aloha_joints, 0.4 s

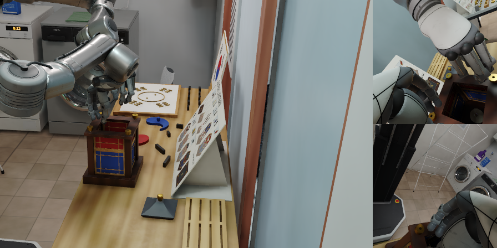R joints 60 42 -62 110 105 -77 -63, 490 -48 231, 0 0 -100, -72 70 0, 26, tips 15 30 134, 26 72 136, 7 72 135, -11 44 71. L joints 60 55 -80 132 35 -58 58, 527 73 250, -1 0 -100, -74 67 0, 26, tips 15 -29 134, 25 -72 135, 7 -72 135, -11 -43 71. Torso joints 851. Base. Camera 848 -1397 842, -6 91 -41, 100 9 4
[1.041, 0.968, -1.390, 2.297, 0.619, -1.019, 1.021, 0.25, 0.015, -0.029, 0.134, 0.025, -0.072, 0.135, 0.007, -0.072, 0.135, -0.011, -0.043, 0.071, 1.054, 0.728, -1.084, 1.914, 1.833, -1.336, -1.104, 0.25, 0.015, 0.030, 0.134, 0.026, 0.072, 0.136, 0.007, 0.072, 0.135, -0.011, 0.044, 0.071, 0.851, 0.000, 0.000, 0.000]

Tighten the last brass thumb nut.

[0.992, 0.851, -1.370, 2.144, 0.495, -1.162, 1.256, 0.26, 0.015, -0.030, 0.134, 0.025, -0.072, 0.135, 0.007, -0.072, 0.135, -0.011, -0.043, 0.071, 1.123, 0.628, -1.127, 1.854, 1.920, -1.583, -1.441, 0.25, 0.015, 0.030, 0.134, 0.026, 0.072, 0.136, 0.007, 0.071, 0.135, -0.011, 0.043, 0.071, 0.851, 0.000, 0.000, 0.000]
